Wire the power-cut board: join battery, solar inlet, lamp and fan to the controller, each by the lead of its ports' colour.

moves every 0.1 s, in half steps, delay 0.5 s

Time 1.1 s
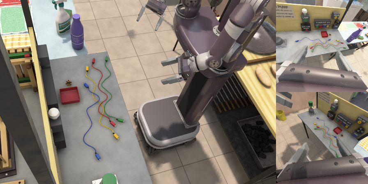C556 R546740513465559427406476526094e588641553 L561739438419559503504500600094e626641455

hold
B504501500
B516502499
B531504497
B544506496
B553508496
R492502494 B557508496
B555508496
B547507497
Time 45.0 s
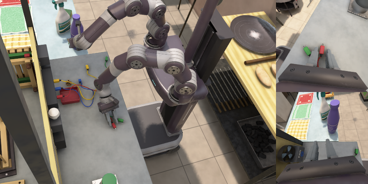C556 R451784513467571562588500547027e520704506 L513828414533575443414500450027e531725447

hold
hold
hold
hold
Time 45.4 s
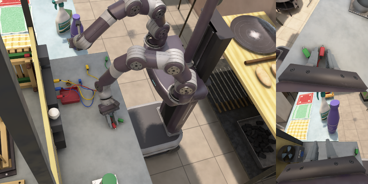C556 R452784513467571562588500547027e520704506 L514829413533575443414500450027e531726446

L501494498
L499484497500502500500
L493466495500508500500
L482454490500518500500
L469452482500534500500
L454454476500546500500
L445460472500554500500
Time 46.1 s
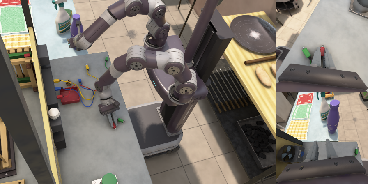C556 R451784513467571562588500547027e520704506 L514829413533575443414500450013e531726446

L442466473500556500500
L440474472499556502500
L441480475499556502500
L442486477500558500500
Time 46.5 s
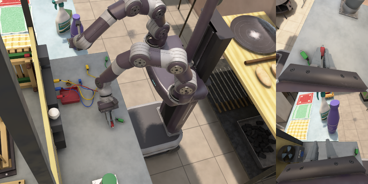C556 R452784513467571562588500547027e520704506 L510821410524575439407500463013e535719446

L442492477502558501500
L444496478501556503500
L445498481501558503500
L446502483500558500500
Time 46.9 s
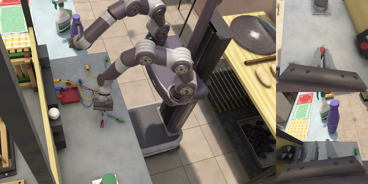C556 R451784513467571562588500547027e520704506 L499814405502576435400501498013e539713443

L446506483499558502500
L448512484501558503500
L452516486501556503500
L461518490501550503500
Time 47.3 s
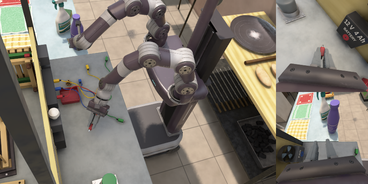C556 R451784513467571562588500547027e520704506 L484812399472576441410501544013e542711438

L469518491501544503500
L483514495499530502500
L492508499499516502500
hold
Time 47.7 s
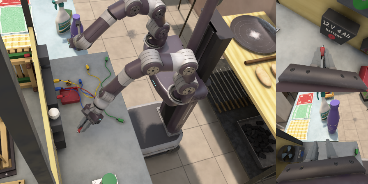C556 R451784513467571562588500547027e520704506 L472813395449576459438501578013e544715431

L500498500500502500500
L502498501
hold
L500498500
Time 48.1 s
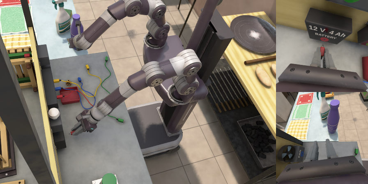C556 R452784513467571562588500547027e520704506 L465817393439575476465501594013e549727426

L494496499
L488498497
L486498496
L485498495
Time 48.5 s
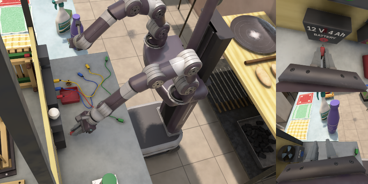C556 R452784513467571562588500547027e520704506 L465818393438575478468501595013e550729426

L486498496
L488498497
L486496496501500503500
L486494496500500504500
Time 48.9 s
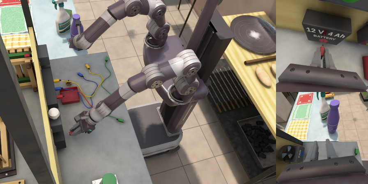C556 R452784513467571562588500547027e520704506 L464818392438575478468501595013e548729425

L486494496
hold
hold
L479496493498500506500
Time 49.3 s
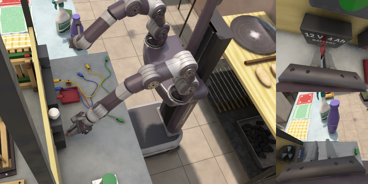C556 R452784513467571562588500547027e520704506 L460818391438576478467501595013e545729424

L468496488
L472496490498500506500
L474496491
hold
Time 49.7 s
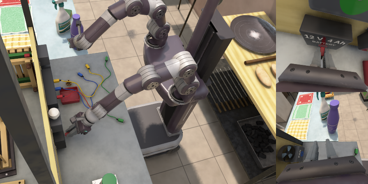C556 R452784513467571562588500547027e520704506 L459818391438575479467500595013e544730424

L474496491
hold
hold
hold
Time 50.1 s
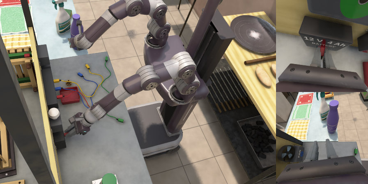C556 R452783514467571562588500547027e520704506 L458818390438575479467500595013e543730423

L475496492
L488496497497500503500
L504498502498500499500
L507498503
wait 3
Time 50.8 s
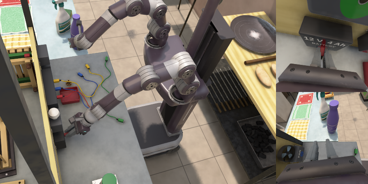C556 R452783514467571562588500547027e520704506 L458818390438575479467500595013e543730423

L506498502500500500514
hold
hold
hold
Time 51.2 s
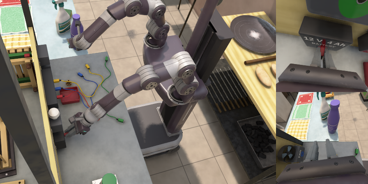C556 R451784513467571562588500547027e520704506 L458818390438575478467501595013e544729424

R502500501 L504498502
R506508496 L511490505
R515522491502502501500 L525478508
R532552481503508499500 L543466512502496501500
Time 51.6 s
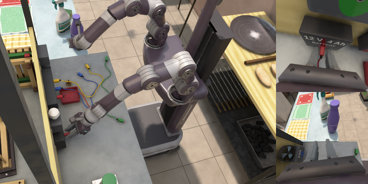C556 R452784513467571562588500547027e520704506 L458818391438575478467501595027e544729424

R547580472504512500500 L558462512502490501500
R556602465504514502500 L570472504501474503500
R562608463504514502500 L576486496500458504500
R561606465504514502500 L585490491501446503500
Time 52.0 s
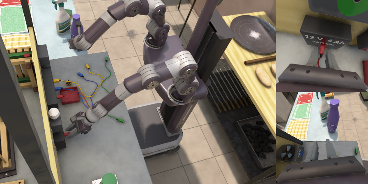C556 R452785513467571562588500547027e520704506 L459817391438575478467501595027e545729424

R557596468504512502500 L594490488499438502500
R539564480502508501500 L598490490498438499500
R524534491 L601488493496436498500
R510512498 L602486496496436498500
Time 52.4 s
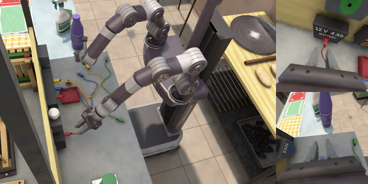C556 R463804506473568568592499538027e517713498 L472810393440574470455499589027e554720428

L603486499497436497500
L604484501497436497500
L601482502497436497500
R502498501 L596482504497440497500
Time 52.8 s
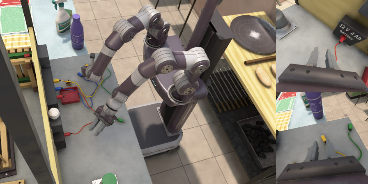C556 R472820501477565572595498531027e516728488 L489808391453573450425497566027e557711433

L585484506499448497500
L559488504499464497500
L533494504499480497500
L514498502498490499500
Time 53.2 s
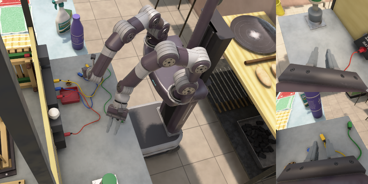C556 R473822500478566572595498531027e516729487 L511805390481572433403498525027e559705437

hold
hold
R504500506500490500500
R505502509500478500500
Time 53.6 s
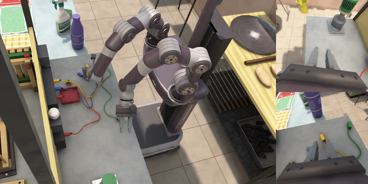C556 R473822500478566572595498531027e516729487 L528802391507571430401499489027e561702438

R507504514500470500500
R505508518500466500500
R503512519500468500500
R498512519500476500500
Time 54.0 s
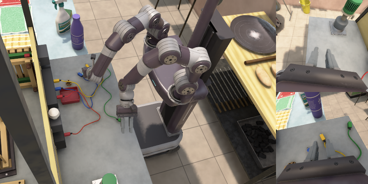C556 R473822500477566572595498532027e516729487 L529802391510571430401500485027e560702438

R493516521500486500500
R489518519500494500500
R488516517
R491514516
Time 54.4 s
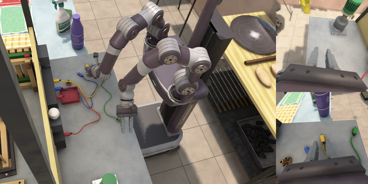C556 R474824504462566565585498552027e520725489 L529802391511571430401500485027e560702438

R495510511
R497504507
R498502506
R500502504500500500473 L502498501
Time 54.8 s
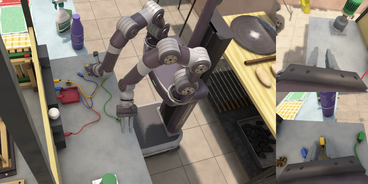C556 R473827507456566561580498560027e520726492 L529802391510571430401500485027e560702438

hold
hold
hold
hold
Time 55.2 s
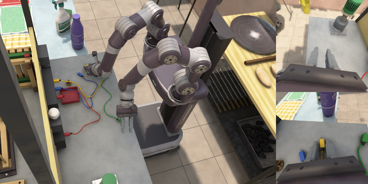C556 R471829510456566561580498560027e518728493 L529802391510571430401500485027e560702438

hold
R501492503
R497480501500496500500
R488458493498488499500
R475440483498476499500
R458426471500460500500
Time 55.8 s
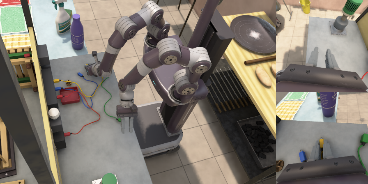C556 R471829510456566561580498560013e518728493 L529802391510571430401500485027e560702438

R443422460500448500500
R438420456500444500500
R437416453498440499500
R442416453498440499500
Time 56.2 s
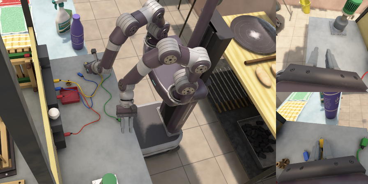C556 R469823508452567557576498565013e519724494 L529802391511571430401500485027e560702438

R444414452499438502500
R446414453499438502500
R450416454499440502500
R455424457498444504500
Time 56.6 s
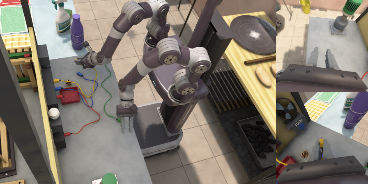C556 R456807500435568534545498589013e524711502 L529802391511571430401500485027e560702438

R462430462498450504500
R477450477499466502500
R490472489497482501500
R496488494
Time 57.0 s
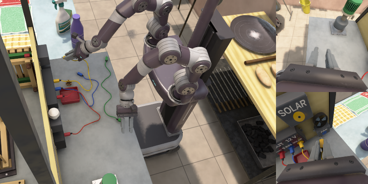C556 R444789489427568501500499600013e528701511 L529801391510571430401500485027e560702438

R499494497500498500500
L502498501
R502500501
hold
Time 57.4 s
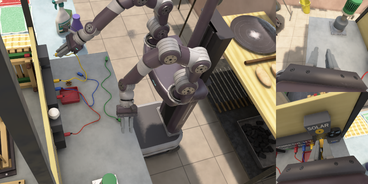C556 R437777482429567478471500596013e529697517 L529802391510571430401500485027e560702438

hold
R496498500
R488498497
R485498495
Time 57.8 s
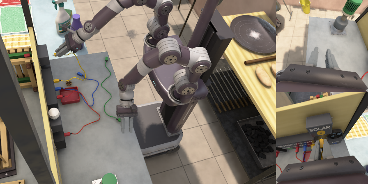C556 R436776481430567476467500595013e529696518 L529801391510571430401500485027e560702438

R486498496
R489498495
R489498495
R487496494498500504500
R486496496
